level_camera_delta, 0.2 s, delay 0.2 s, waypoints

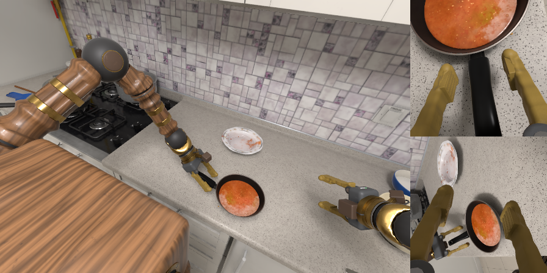R 370 428 300, -10 61 78, 8 79 -61, 60. L 60 571 428, 62 75 -24, -36 0 -93, 56. Camera 624, 5 64 77, 100 -7 0

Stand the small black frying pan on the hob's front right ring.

R501500500499499500500 L502506499500500500500
